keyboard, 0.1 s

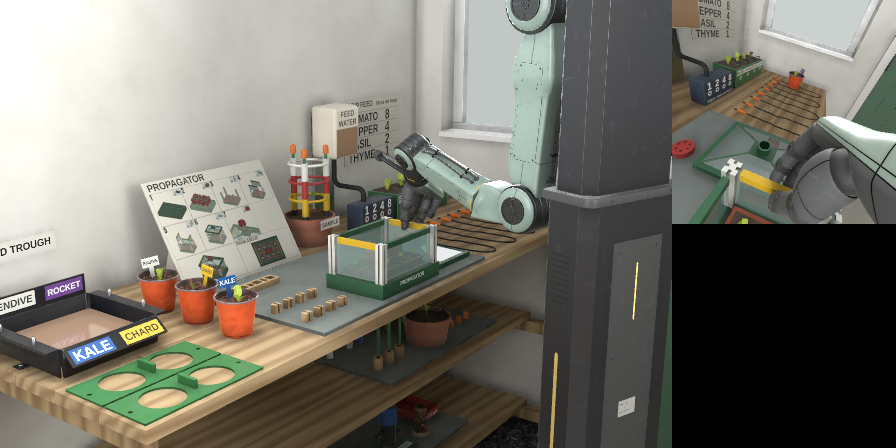R 181 544 2139, -26 94 22, 64 -1 77, 7, tips 20 41 149, 31 67 150, 8 67 150, -13 52 67. Camera 684, 0 25 97, 100 1 0

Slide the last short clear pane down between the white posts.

> r3 thumb 0 -1 -1
